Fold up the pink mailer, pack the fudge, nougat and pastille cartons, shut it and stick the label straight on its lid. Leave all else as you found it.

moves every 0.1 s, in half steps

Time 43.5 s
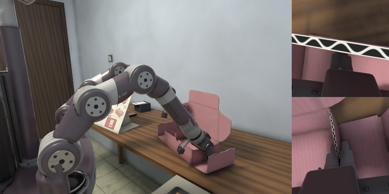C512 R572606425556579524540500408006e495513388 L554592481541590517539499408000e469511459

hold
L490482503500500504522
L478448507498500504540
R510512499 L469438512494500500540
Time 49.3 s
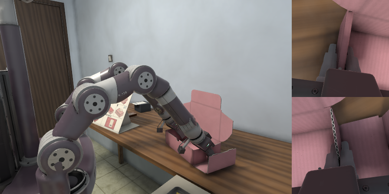C512 R573606425557579524539500408006e495514388 L550605477553582521540498408017e469511457

L500528506510500507500
L502526506510500505500
hold
hold
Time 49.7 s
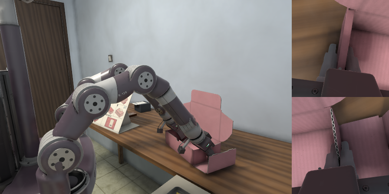C512 R573606425557579524539500408006e495513388 L549606477549584524540502408017e470512456

hold
L504520506508500498503
L504520506510500501492
L506518506508498498490
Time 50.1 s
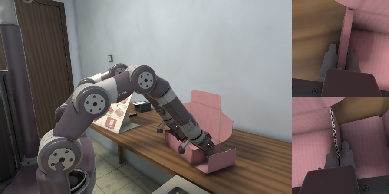C512 R573606425557579524539500408006e495513388 L549607478548584525540505408015e471512456

L506518504506498496483
hold
L506518502506500498512
hold
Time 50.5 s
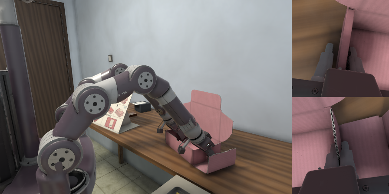C512 R573606425557579524539500408006e495513388 L549607478548584525539505408026e471512456

hold
L506516504506498496500
L506516504506498496508
L506520506510498499500
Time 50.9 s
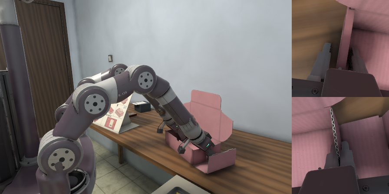C512 R573606425557579524539500408006e495513388 L549607478548584526540506408034e471512456

L504522508516500501504
L503522510518500501500
L503522510518498501500
L504522508514498501500
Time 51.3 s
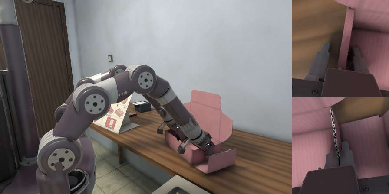C512 R573606425557579524539500408006e495513388 L548607479545583533539515409038e471513454

hold
hold
hold
R506510500500500500524 L512512499495500490500
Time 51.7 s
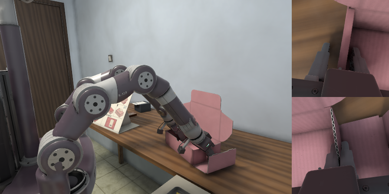C512 R573606425557579524539500408006e496513388 L548607479544583533539515409038e471514454

R506506500500500500529 L518504493483502485490
R504494498498500502500 L516500497485502487500
R500478494498500506500 L514502503494500492500
R496468492498500506500 L510502505498498494500
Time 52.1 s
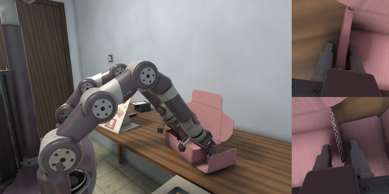C512 R572603424554581523539500408035e496510388 L550606478549584524539503408028e470512456

R490466492496500508500 L508500502498500494500
R490464493496500508500 L506500502498500494500
R490466495497500510513 L506500504498500496472
R490446493495502514500
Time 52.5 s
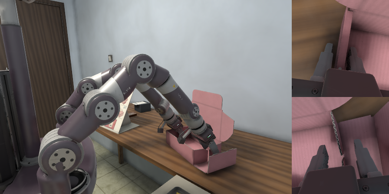C512 R570596423549585521539500408048e494505386 L550606478551583522539501408028e470512457

R489420489491500522527 L504502504498500498500
R503418472499500522500
R525438451513500519513 L500502502
R535470438523500515500
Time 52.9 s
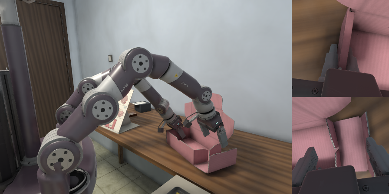C512 R573581415536590524539509408089e493501380 L551606478551583521539500408013e470511457

R533500438529500514505
R522526453533500514500
R512544471535500514500
R505554486535500514500
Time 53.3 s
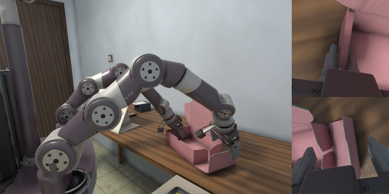C512 R577588407527585545537535414094e500506370 L551606478551583521539500408013e470511457

R500562498535500514490
R496562506535500514500
R493558510535500514500
R496538508524500509500
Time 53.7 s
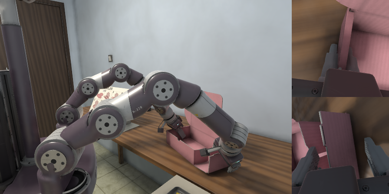C512 R577600408518573565532559426084e509517365 L551606478551583522539500408013e470511457

hold
hold
R498500502500502500500
R498500500
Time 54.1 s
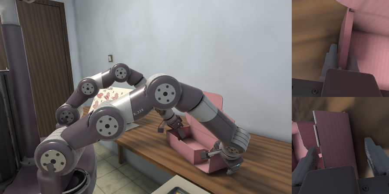C512 R577601408518572567531560426084e510519364 L551606478552583522539500408013e470511457

hold
R498500502500500500490
R495506512502500502500
R495508526502500502505
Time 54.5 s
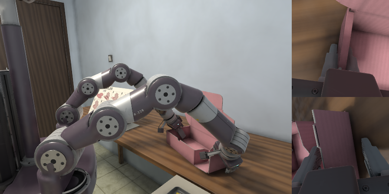C512 R577602409518572567531561427074e511520365 L551606478552583522539500408013e470511457

R494492530502500500500
R492474532502500498513
R492460530504502496500
R489454525502502498506
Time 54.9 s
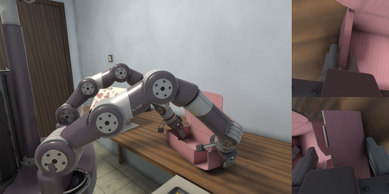C512 R575596415519571568531561427094e509516367 L551606478552583522539500408013e470511457

R484456529504502498500
R484458533
R482462537508500500500
R482466541512500503500
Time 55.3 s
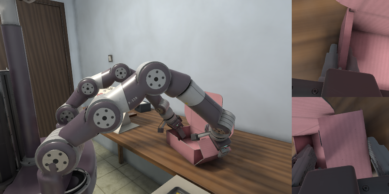C512 R572588422520568570530564429094e504511370 L551606478552583522539500408013e470511457

R480472543514502505500
R480480545514502505500
R489496525512500505500
R500514498506500500469
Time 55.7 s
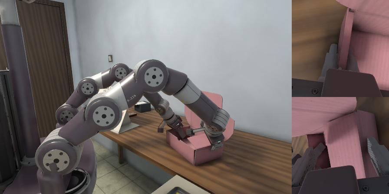C512 R569585428519563575528570435092e503509372 L551606478552583522539500408013e470512457

R505524484492500496500
R503524488478500491469
R498518496469500486500
R496516504465500486500
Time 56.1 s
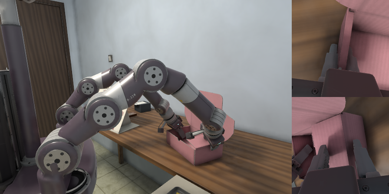C512 R570590426524573564532557424046e502509374 L551606478552583522539500408013e470512457

R498516506465500486500
R498516506465500484500
R500518506465500484500
R502520506463500484500
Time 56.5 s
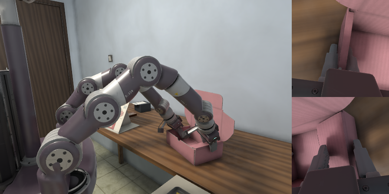C512 R570594427532584544537532413046e498507380 L551606478552583522539500408013e470512457

R504524506463500484500
R504526506467500482500
R506528506475500481500
R508530504481500481500
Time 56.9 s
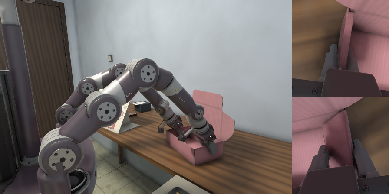C512 R571600428543587526539508408046e497508387 L551606478552583522539500408013e470512457

R510528497489502481500
R513522487495502484482
R511516485501500490500
R509510484504500498490
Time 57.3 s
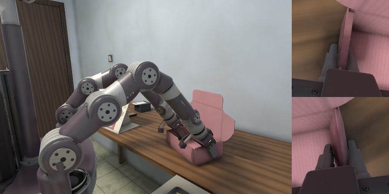C512 R573604427551583523539502408024e497511389 L551606478552583522539500408013e470512457

R509514486504500500487
R507520490
R504524494496500500500
R504528494492500498500
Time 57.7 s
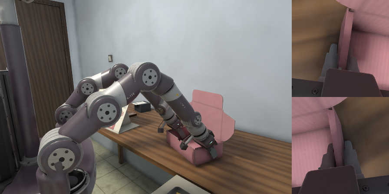C512 R574605426551583523539502408017e499511388 L551606478552583522539500408013e470512457

R502528494492500498500
R502526496492500498500
R504524496494500496500
hold
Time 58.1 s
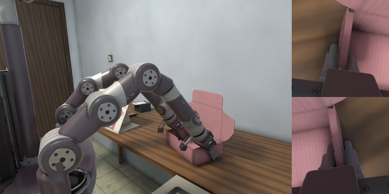C512 R573606425552583520540497408017e498512390 L551606478551583522539500408013e470512457

hold
R510520497500502498500
hold
hold
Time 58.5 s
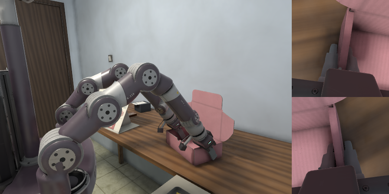C512 R573606425551584519540497408017e498512390 L550606478551583522539500408013e470512457

R512522497498502494500
R512522497494502494492
R512522499494502494491
R514522499496500496492
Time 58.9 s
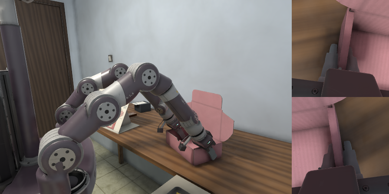C512 R573606424553583517539494408015e498512390 L550606478551583521539500408013e470512457

R512522503498500496493
R514522503498502496511
hold
R514522503
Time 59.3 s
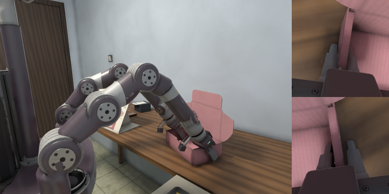C512 R573606424552584516539493408026e498512390 L550606478552583521539500408013e470512457

hold
R514520503500500496508
R514524501496500494500
R516526497490500491504
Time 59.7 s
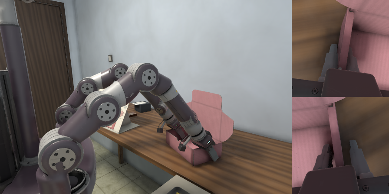C512 R573606424553584514539491409038e498512391 L550606478552583521539500408013e470512457

R500500500500500500500 L500500500
R500500504506500502500
L502500502
hold
